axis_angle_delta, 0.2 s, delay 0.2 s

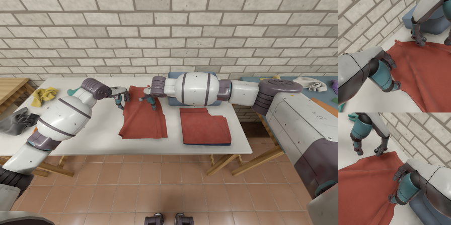R 698 116 890, 0 1 -100, 89 45 0, 53, tips 21 21 153, 30 95 154, 6 95 155. L 708 297 886, 0 0 -100, -97 24 0, 51, tips 22 -23 153, 30 -94 154, 5 -94 155. Base. Head 0 52. Camera 163 0 1484, 62 0 -79, 0 -100 0

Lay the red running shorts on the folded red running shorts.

right position: 0.2 1.0 -4.4; rotation: 0.00 -0.01 1.00 1.1; gripper: 5.2; thumb: 0.0 0.1 0.0; index: 0.0 0.0 0.0; middle: 0.0 -0.1 0.0
left position: 0.0 0.0 -4.3; rotation: -0.14 0.12 0.98 1.1; gripper: 5.2; thumb: 0.0 0.1 0.0; index: 0.0 0.0 0.0; middle: 0.0 0.0 0.0
base: 0.0 0.0 0.0
head: 0.1 0.0
